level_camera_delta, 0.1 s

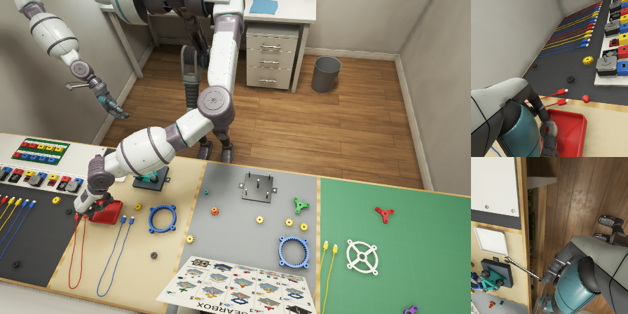R -573 851 774, 80 5 -60, -4 100 4, 22, tips 21 37 154, 30 79 154, 6 79 154. L -584 931 337, 1 100 1, 83 -1 56, 15, tips 24 -33 134, 26 -81 135, 9 -55 79. Base. Camera 984, -4 85 52, 100 4 0

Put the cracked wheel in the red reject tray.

R500500500500500500501t500500500i500500500 L501504501500500500485t501492497i501507497m500500500 B500500500
